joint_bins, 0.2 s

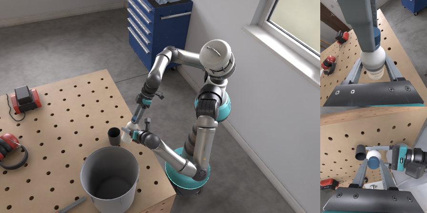R joints 104 -13 -84 79 -92 74 -117, 350 267 1141, 22 37 -90, -55 81 20, 35. L joints -19 47 36 127 -96 67 -55, 383 288 1062, 71 -47 -53, -70 -57 -43, 54. Torso joints 303. Camera 85 963 2094, 14 -64 -75, -95 -30 8

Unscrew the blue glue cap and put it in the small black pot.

129 127 128 125 131 128 51 1 128 128 128 128 128 128 128 143 128
